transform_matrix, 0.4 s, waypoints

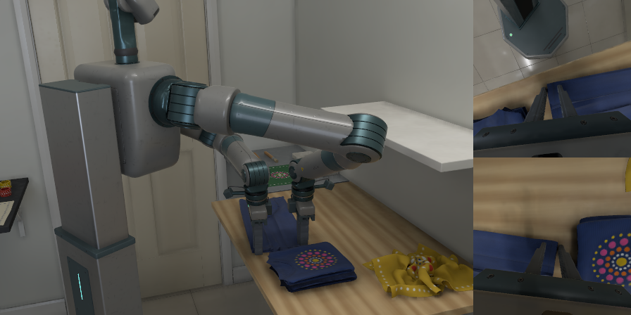R 414 -326 15, 7 8 -99, -65 -76 -10, 33. L 304 -236 15, 7 8 -99, 65 75 11, 29. Base. Camera -724 -1212 764, 67 68 -30, 70 -71 -5
right matrix: 0.761 -0.645 0.069 0.414 -0.649 -0.757 0.076 -0.326 0.003 -0.103 -0.995 0.015; gripper: 0.033
left matrix: -0.759 0.647 0.071 0.304 0.651 0.755 0.080 -0.236 -0.002 0.107 -0.994 0.015; gripper: 0.029
base: 0.000 0.000 0.000

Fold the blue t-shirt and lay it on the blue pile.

right matrix: 0.760 -0.646 0.068 0.415 -0.650 -0.756 0.078 -0.326 0.001 -0.104 -0.995 0.013; gripper: 0.025
left matrix: -0.759 0.648 0.066 0.304 0.651 0.755 0.076 -0.236 0.000 0.101 -0.995 0.013; gripper: 0.025
